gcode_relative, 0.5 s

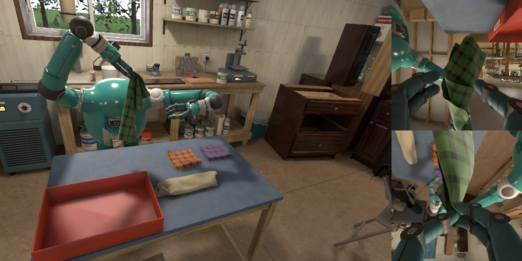R 455 29 457, -17 70 -70, -96 -29 -6, 0, tips 0 -5 142, 12 6 145, -12 6 145. L 467 203 269, -15 -95 -27, 99 -16 0, 49, tips 0 34 145, 12 -33 146, -12 -33 146. Base. Camera 1376 -113 689, -79 40 -46, 40 91 11

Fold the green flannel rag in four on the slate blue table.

T1 G91 G1 X4.4 Y-3.2 Z-30.1 A-3.7 B-1.0 C10.3 S0.0
T2 G91 G1 X14.7 Y-1.7 Z32.8 A5.0 B-0.6 C-6.7 S41.4
T2 M100 (thumb) 0.0 -4.3 0.1
T2 M100 (index) 0.0 2.9 0.2
T2 M100 (middle) 0.0 2.7 0.0
